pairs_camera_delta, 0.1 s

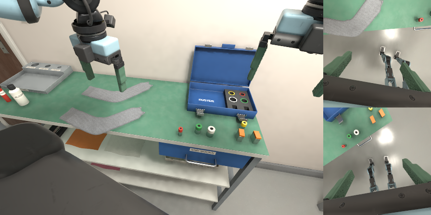R 252 -55 322, 0 73 69, 88 33 -35, 110. L -159 -76 442, 0 72 69, 88 33 -34, 110. Base. Head 28 44. Camera 1402, 0 -73 -69

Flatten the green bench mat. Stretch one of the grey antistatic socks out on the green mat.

R: position x=-1 y=+0 z=+0 | L: position x=+0 y=+0 z=+0 | base forward=+13 left=+31 turn_left=+1.2
